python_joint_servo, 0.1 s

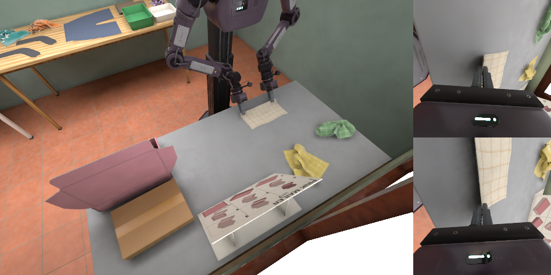R joints -7 30 -70 99 49 -45 121, 326 -82 23, 61 1 -79, 79 0 61, 2. L joints -10 37 -66 103 43 -43 -54, 326 130 22, 61 0 -79, 79 1 61, 2. Torso joints 870. Base. Camera 924 -589 885, -52 22 -83, 45 89 -4
right.servo_j([-0.114, 0.517, -1.223, 1.731, 0.848, -0.777, 2.105])
right.gripper.move(0.002)
left.servo_j([-0.166, 0.650, -1.145, 1.799, 0.746, -0.751, -0.943])
left.gripper.move(0.002)
torso.move(0.870)
base.move(0.000, 0.000, 0.000)

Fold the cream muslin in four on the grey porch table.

right.servo_j([-0.117, 0.514, -1.231, 1.721, 0.864, -0.766, 2.098])
right.gripper.move(0.005)
left.servo_j([-0.169, 0.647, -1.155, 1.790, 0.767, -0.735, -0.954])
left.gripper.move(0.000)
